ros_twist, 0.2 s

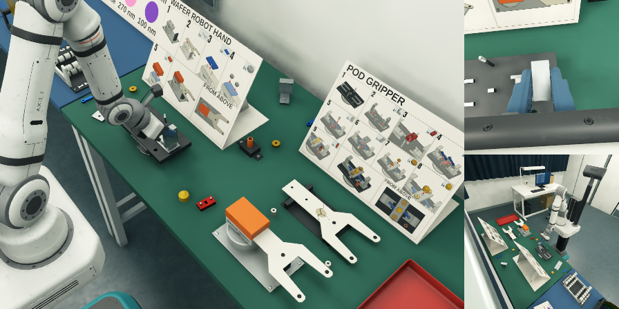R 494 122 115, 61 1 -79, 2 -100 0, 20. Base. Camera 25 -741 1142, 41 51 -76, 78 -63 0

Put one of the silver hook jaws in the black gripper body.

twist: {linear: {x: 0.001, y: -0.005, z: -0.006}, angular: {x: 0.00, y: 0.00, z: 0.00}}
gripper: {position: 0.000}
cmd_vel: {linear: {x: 0.000, y: 0.000}, angular: {z: 0.00}}
